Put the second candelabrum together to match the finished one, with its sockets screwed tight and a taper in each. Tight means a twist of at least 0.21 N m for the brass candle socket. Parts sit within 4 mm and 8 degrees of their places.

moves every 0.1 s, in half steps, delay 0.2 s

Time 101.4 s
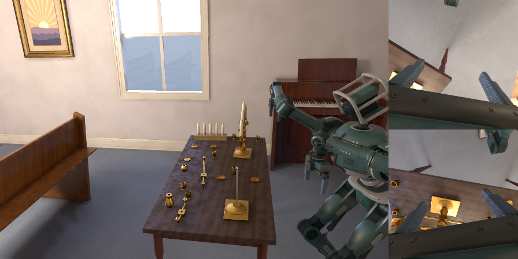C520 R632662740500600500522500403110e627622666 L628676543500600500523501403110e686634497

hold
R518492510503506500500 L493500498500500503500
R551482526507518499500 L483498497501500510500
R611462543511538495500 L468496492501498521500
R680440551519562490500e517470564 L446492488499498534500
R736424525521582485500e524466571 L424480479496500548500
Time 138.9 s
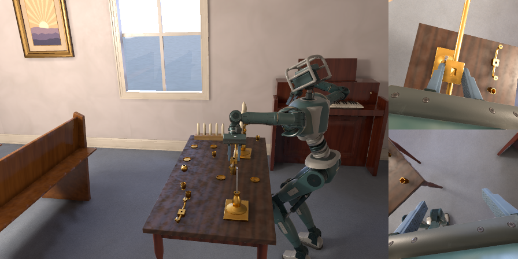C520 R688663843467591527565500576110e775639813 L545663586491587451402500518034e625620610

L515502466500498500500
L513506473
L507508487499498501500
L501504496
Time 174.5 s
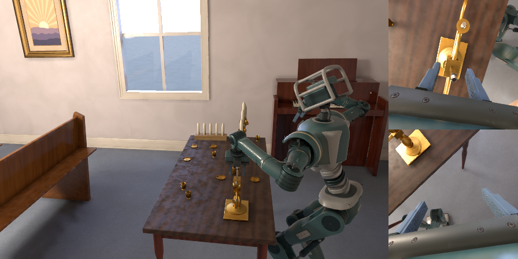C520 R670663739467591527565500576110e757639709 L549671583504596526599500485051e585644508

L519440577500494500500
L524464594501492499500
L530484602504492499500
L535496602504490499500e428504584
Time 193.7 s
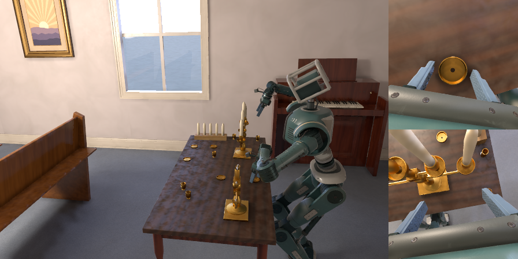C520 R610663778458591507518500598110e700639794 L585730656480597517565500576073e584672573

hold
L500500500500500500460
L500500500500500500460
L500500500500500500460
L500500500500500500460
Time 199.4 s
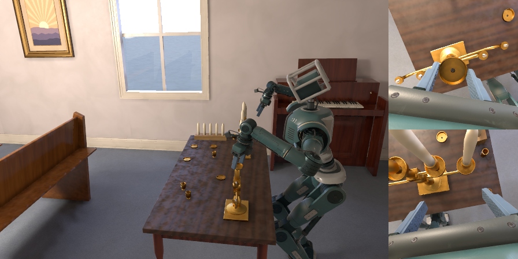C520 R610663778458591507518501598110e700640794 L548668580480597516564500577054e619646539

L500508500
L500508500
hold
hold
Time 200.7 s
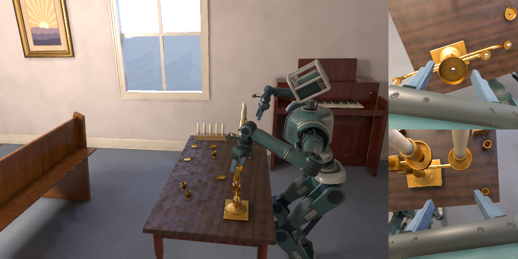C520 R613679787469595500503501600072e703638792 L549669579479596516563500578073e621647538

R516590560502474479500 L551492489506468509500
R516590560503474480500 L562506501507464510500
R516590560505474479500 L566520514505464511500
R515584555506476480500 L568528521504466510500
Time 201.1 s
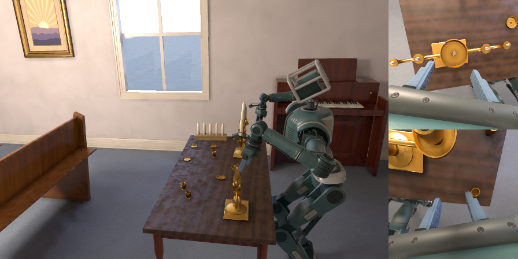C520 R617701802487599497481501598048e699638795 L561669577468594514541500591073e635647535

R512576553506478483500 L565528521504468510500
R511556540504484487500 L551520515504474507500
R507534524504490493500 L532512510501484504500e533508499
R501514513 L514506503501492501500
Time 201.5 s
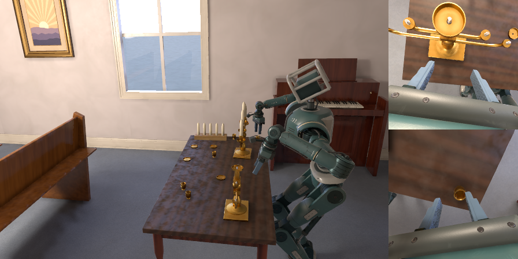C520 R620716812499600499467501594048e691641798 L573674581459591508520500598073e652648534

R500504503
L500500500
hold
R500502500
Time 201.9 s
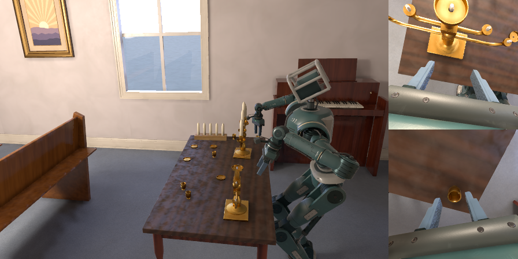C520 R620717813500600500466500594048e690641798 L574675582459591508518500598073e654649534

R500508500
R500518503
R500528503
R500534503
R501530501499500499500
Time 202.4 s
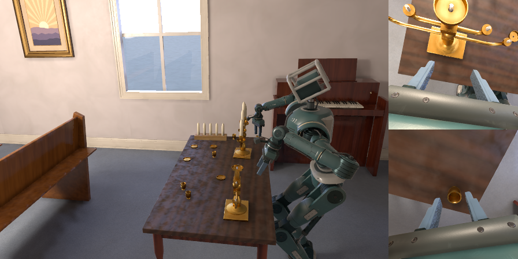C520 R620720814500600500466500594048e689642799 L574675582459591508518500598073e653648534

R500522500
R500512500
hold
hold
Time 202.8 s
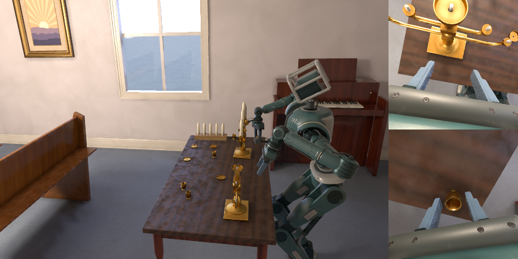C520 R620726814500600499466501594048e687643799 L574675582459591508518500598073e653648534

hold
R500500500500500500460
R500500500500500500460
R500500500500500500460
R500500500500500500463
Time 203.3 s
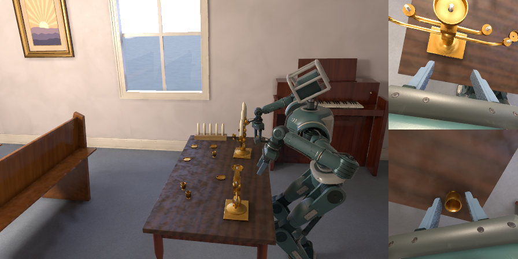C520 R620726814500600500466501594037e687643799 L574675582459591508518500598073e653648534

hold
hold
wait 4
R499492499501500501500
R499480496501502501500
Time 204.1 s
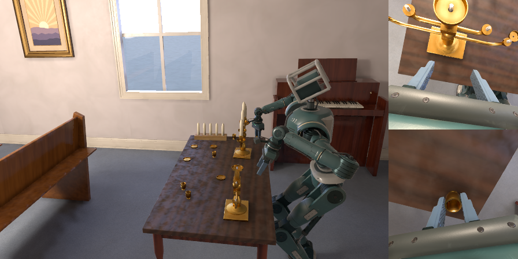C520 R620726814500600500466500594030e687643799 L574675582459591508518500598073e653648534

R495460483500508506500e524496493
R489440463496516513500e531490489
R487428446494522517500
R484422438494524520500
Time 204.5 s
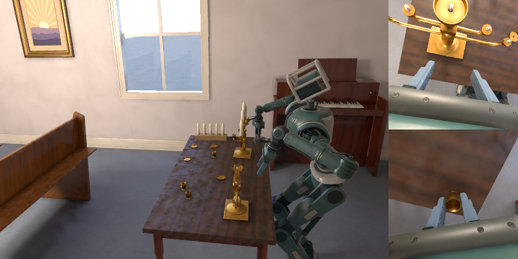C520 R618716808493600499474500597030e692641798 L574674582459591508518500598073e653649534

R483416436497526523500
R483416436497528523500
R483416436497526523500
R483416439498526521500
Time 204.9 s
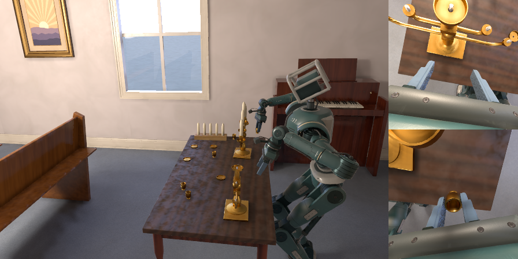C520 R615698794476597499494499600030e701637793 L574675582459591508518500598073e653649534

R484418440501526521500e519504490
R484424443501524521500e510510496
R488438456500520517500
R492458472500514511500
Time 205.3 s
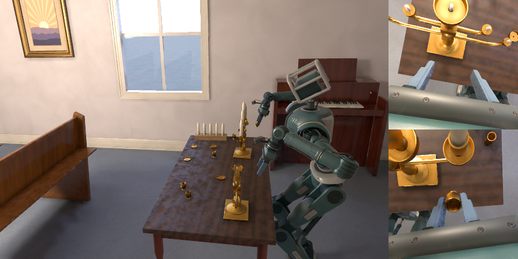C520 R611682782463593505511499599030e705637791 L574674582459591508518500598073e653648534

R495478483
R497492494500502503500
hold
hold
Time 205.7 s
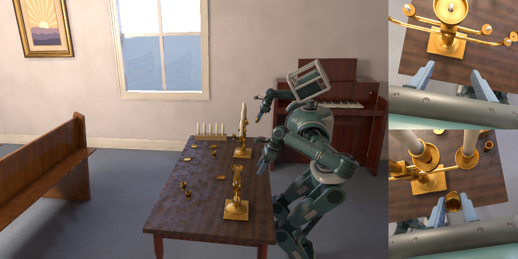C520 R610676778458591508518500598030e705637791 L574675582459591508518500598073e653648534

R500500500
R500496500 L500498500
R500486500e497488500 L500488500e501490499
R500474500e499474501 L500474500e500474500
R500462500e500460500 L500462500e500458500
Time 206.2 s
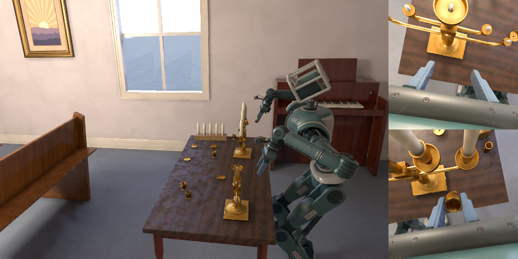C520 R610675778458591508518500598030e705637791 L574674582459591508518500598073e653648534

R500452500e499454501 L500452500e500454500
R500444500e496454501 L500444500e496454499
R500446500e497456500 L500446500e497454500
R500456500e500460500 L500458500e500460500
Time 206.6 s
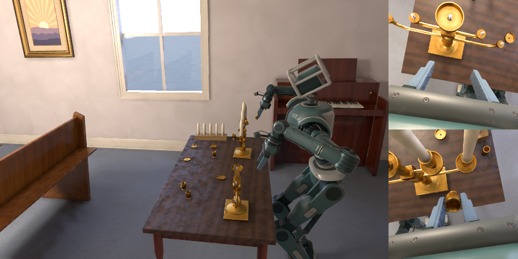C520 R610666778458591508518500598030e705627791 L574664582459591508518500598073e653638534

R501462499e500462500 L500462500e500462500
R501458499e500458500 L500458500e500458500
R500456500e500454500 L500456500e500456500
R500456500e500454500 L500458500e500456500
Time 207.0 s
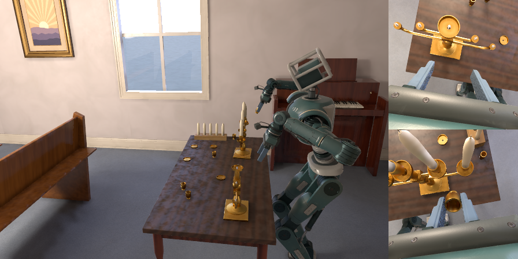C520 R610656778458591508518500598030e705618792 L574654582459591508518500598073e653629534

R500456500e500454500 L500458500e503456500
R500456500e500454500 L500456500e503454500
R500460500e500454500 L500460500e503454500
R500470500e501456499 L500470500e506458500
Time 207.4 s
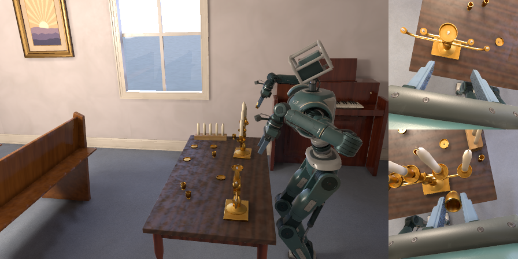C520 R610646778458591508518500598030e705608792 L574645582459591508518500598073e653619534

R500484500e501476499 L500484500e506474500
R500494500e499492499 Le503492500
hold
hold
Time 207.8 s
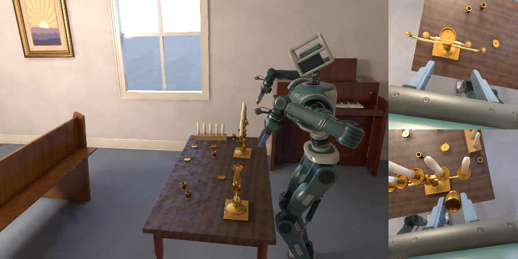C520 R610641778458591508518500598030e705602791 L574640582459591508518500598073e654613534

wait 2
B500501500
B499503500
B499506500
B499508500
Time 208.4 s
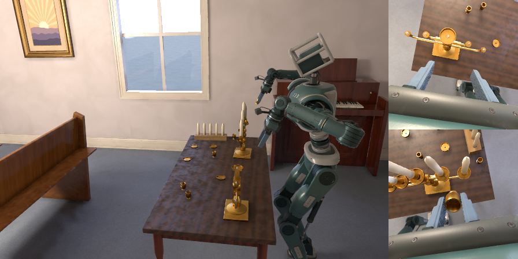C520 R610641778458591508518500598030e705602791 L574639581459591508518500598073e654613534

B498510500
B497512500
B497514500
B497517500
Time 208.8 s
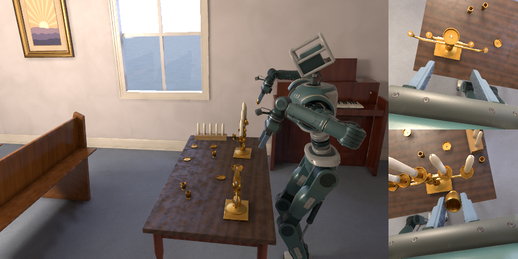C520 R610641774458591508518500598030e705602786 L574639578459591508518500598073e654613529

B497519500
B497521500
B496522500
B495524500
